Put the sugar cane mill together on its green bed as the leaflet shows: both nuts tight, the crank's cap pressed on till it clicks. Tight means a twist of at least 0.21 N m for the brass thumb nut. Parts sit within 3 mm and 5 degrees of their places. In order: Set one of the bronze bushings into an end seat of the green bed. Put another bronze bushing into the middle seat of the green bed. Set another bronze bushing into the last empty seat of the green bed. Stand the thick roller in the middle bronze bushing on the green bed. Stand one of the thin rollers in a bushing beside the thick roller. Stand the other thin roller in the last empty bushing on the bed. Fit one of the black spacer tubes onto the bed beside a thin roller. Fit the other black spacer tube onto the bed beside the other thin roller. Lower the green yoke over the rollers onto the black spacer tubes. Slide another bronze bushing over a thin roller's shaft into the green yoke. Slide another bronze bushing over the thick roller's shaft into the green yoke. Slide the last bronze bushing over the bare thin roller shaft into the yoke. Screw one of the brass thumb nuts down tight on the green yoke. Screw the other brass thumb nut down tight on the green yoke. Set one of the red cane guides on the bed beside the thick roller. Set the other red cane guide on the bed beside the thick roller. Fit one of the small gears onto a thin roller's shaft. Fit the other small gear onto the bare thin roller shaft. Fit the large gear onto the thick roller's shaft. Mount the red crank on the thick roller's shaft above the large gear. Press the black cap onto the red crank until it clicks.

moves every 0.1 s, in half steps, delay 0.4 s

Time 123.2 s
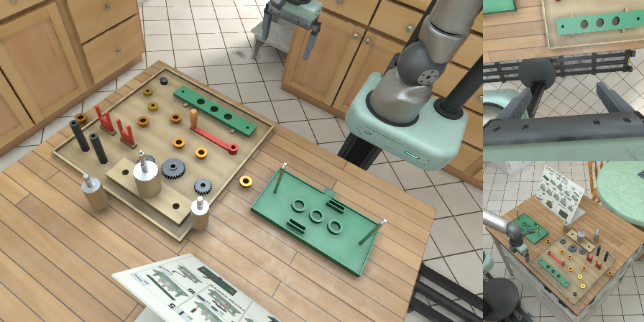C554 R540623430500600500416500554110e623529429

hold
B500497500
B500490500
B500480500
B500470500
B500461500
B500453500
B500447500
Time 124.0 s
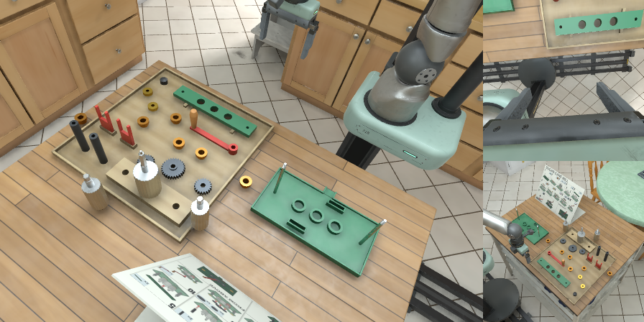C554 R538623431500600500416500554110e622529430

B501442501
B501437501
B500434500
B500433500
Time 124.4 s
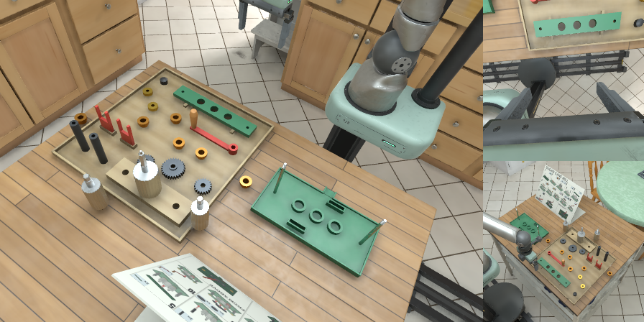C554 R522623441500600500416500554110e608529439

B500434500
B500436500
B500439500
B500443501
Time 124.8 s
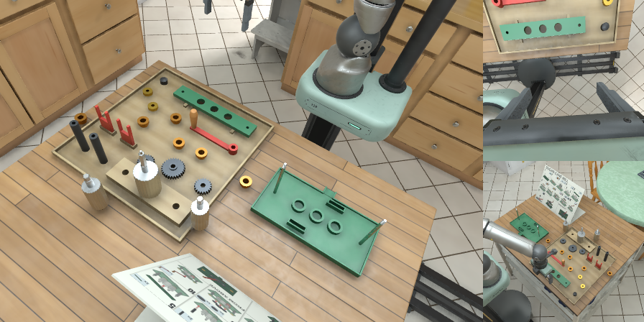C554 R498623456500600500416500554110e585529453

B500449501
B500457500
B500465500
B500474500
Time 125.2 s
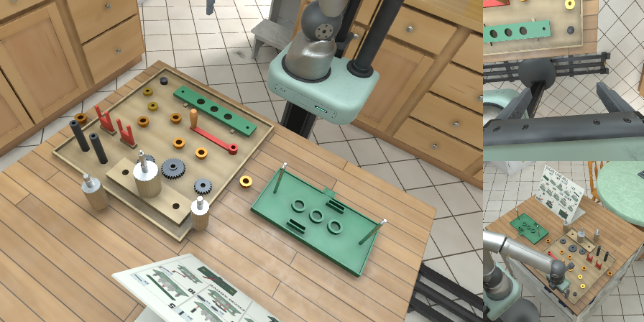C554 R474623471500600500416500554110e560529469

B500483500
hold
hold
hold
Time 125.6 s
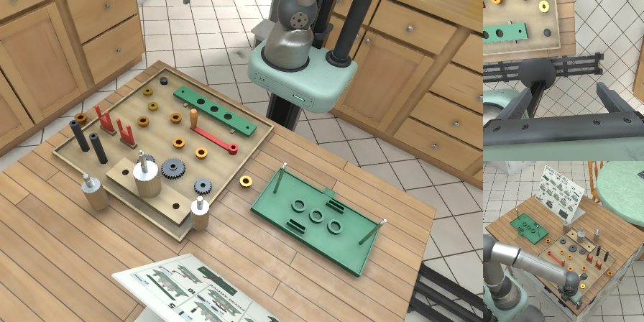C554 R459623481500600500416500554110e544529480

hold
hold
hold
R506512471500508500460
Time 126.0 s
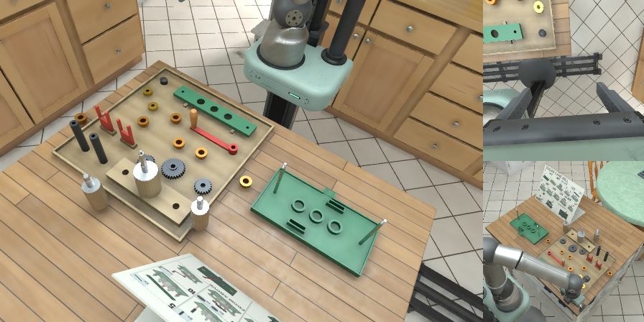C554 R457623482500600500416500554110e540529482

R510528441500516500460
R514540419500522500460
R516548411500526500473
R517552405500526500500
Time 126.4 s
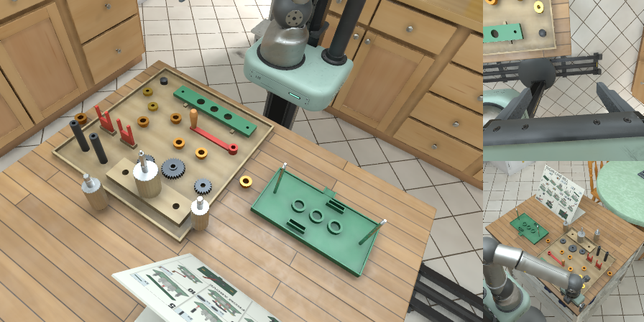C554 R457623482500600500416500555105e540529482

R517552404500526500500
R519552404500526500500
R519552404498526500500
R517552405498528500500
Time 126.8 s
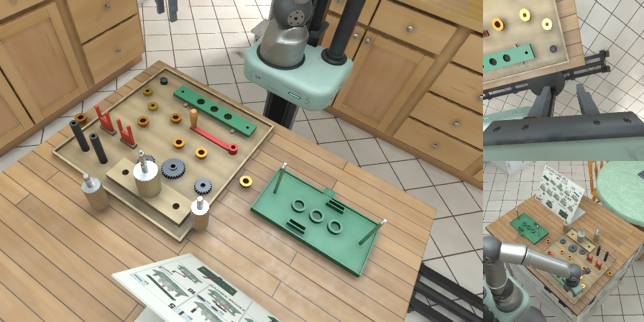C554 R460632464500600500427500568043e538529480

R517552405500528500500
R517552404500526502500
R517552405498526502500
R516550411498526500500
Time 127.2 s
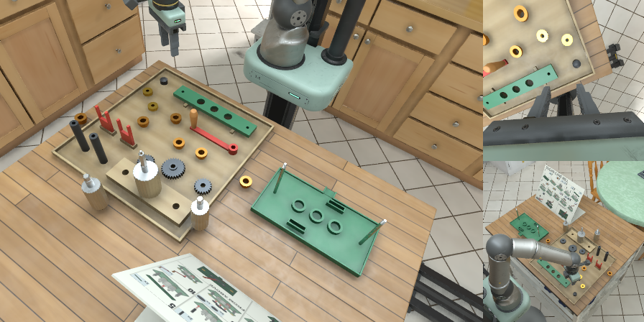C554 R464644442500600500442500582043e530530475

R514548421498524500500
R511546445500516500500
R506540471500508500500
R502524488
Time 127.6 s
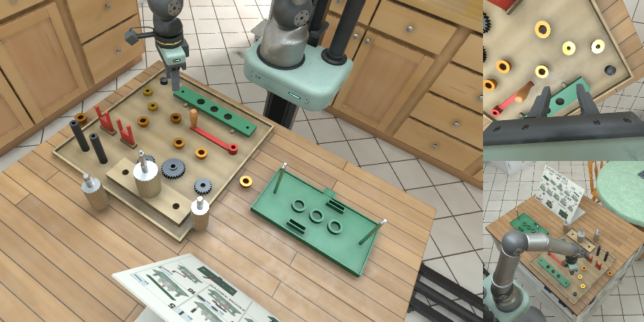C554 R468656421500600500460500592043e520534465

hold
R500500500
hold
R500502500
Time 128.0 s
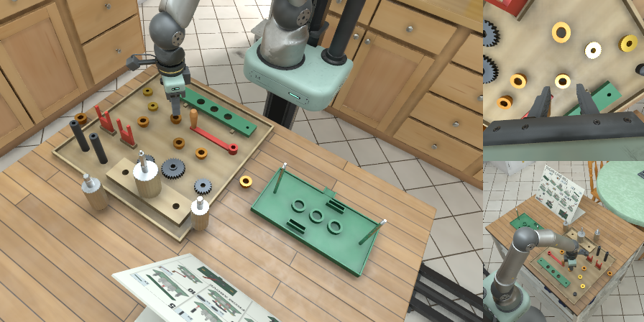C554 R470665411501600501470500595043e513540455

R500518502
R500536502500500502500
R500540500
R500534500
R500526500
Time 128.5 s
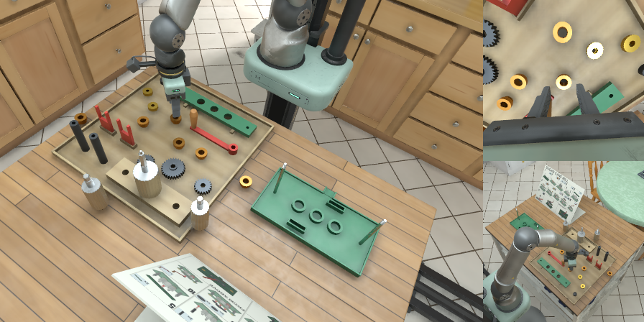C554 R470666411500600500470500595043e512540455

R500518500
hold
R500502500
hold
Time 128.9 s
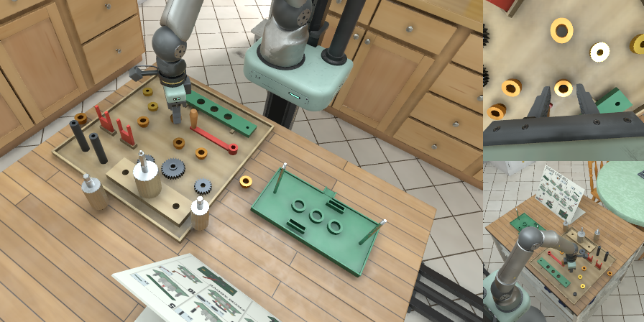C554 R470673411500600500470500595043e508543451

hold
R500500500500500500460
R500500500498500500460
R500500500500500500470
hold
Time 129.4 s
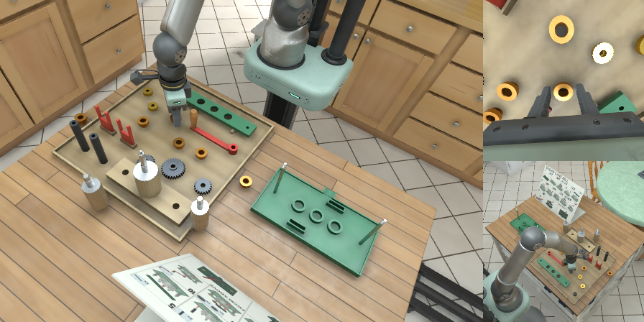C554 R470676411500600500470500595043e507544450

hold
hold
hold
hold
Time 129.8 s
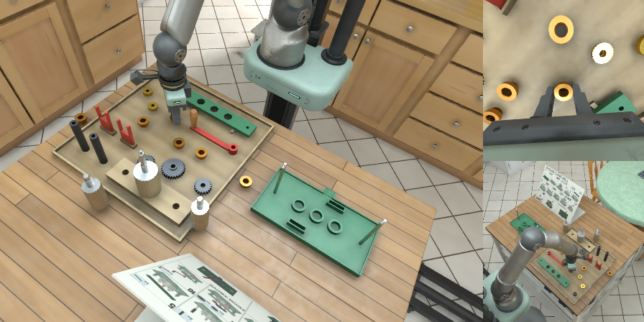C554 R470676411500600500470500595030e507544450

R502470498
R507440495
R514418491
R520406484
R524400482
R526402483
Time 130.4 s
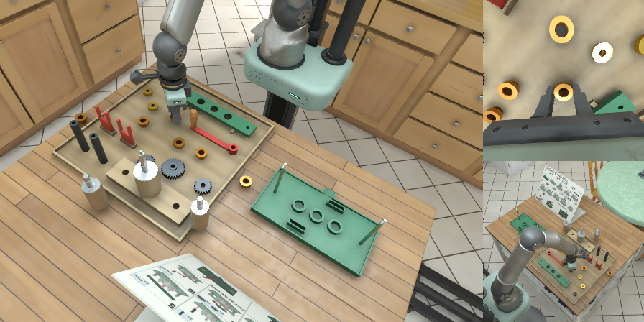C554 R470673411500600500470500595030e508543451

R531410476
R544422466
R562454453
R577484444
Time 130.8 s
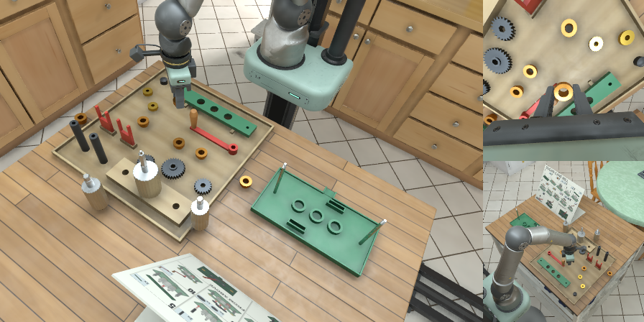C554 R474653408499600500470500595030e521535459

R582498437
R582500437
R582500437
R584500439e500506478
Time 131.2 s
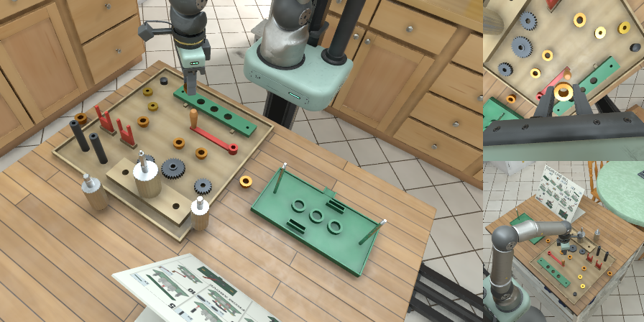C554 R484637401499600500470500595030e530532463

R584500439
R582500439
R584500437
R582500437
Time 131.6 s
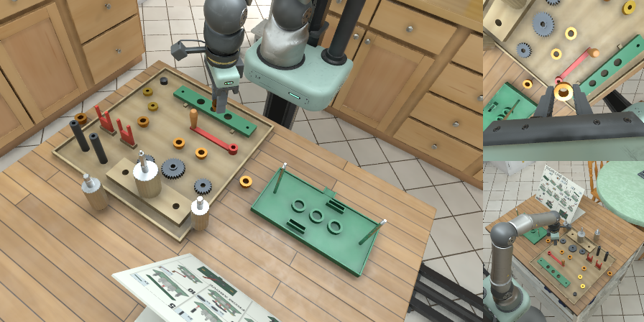C554 R502637387499600500470499595030e533532458

R582500439
R584502439
R584504439
R582512439
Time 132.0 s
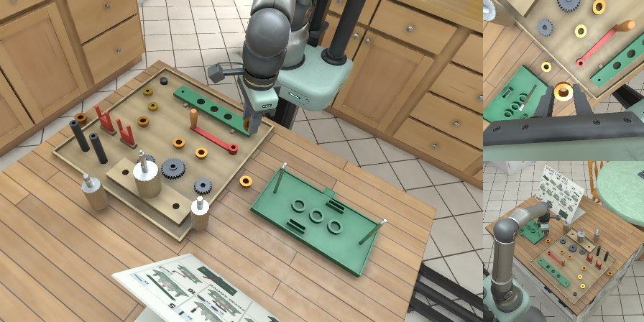C554 R521637373499600500470499595030e534535451

R575530442
R570548447
R568558448
R569560449
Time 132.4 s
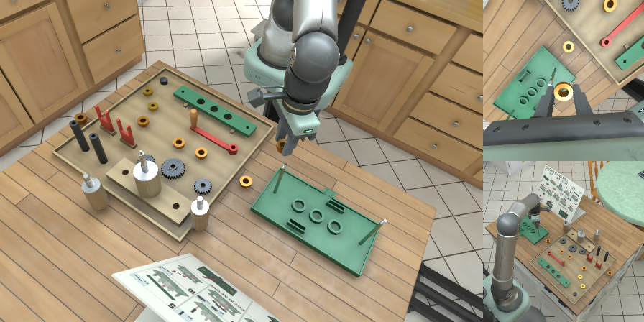C554 R539637359499600501470499595030e536539440

R568560448
R565558452
R560558455e523552446
R553556462
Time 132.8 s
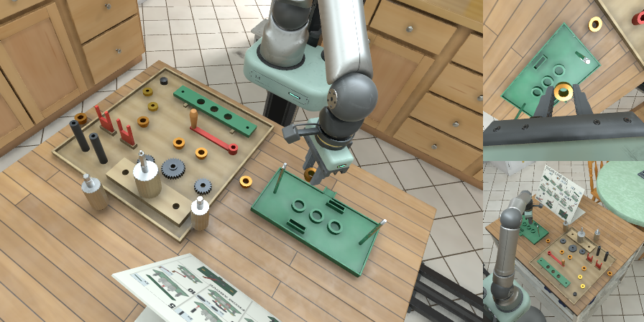C554 R555647347499600501470499595030e540547426

R534550474
R517542487
R505524495
hold
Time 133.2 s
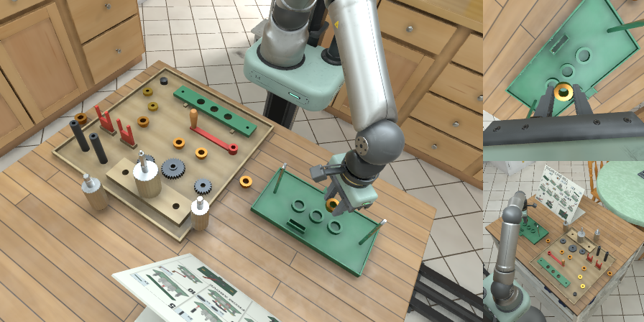C554 R570660336499600501470499595030e546559412

hold
hold
hold
R500502500
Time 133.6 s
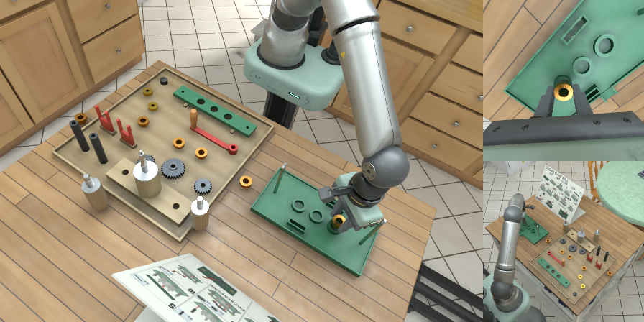C554 R575669332499600500470500595030e549565406

R500504500
R500508500
R500510500
R500510500
R500510500
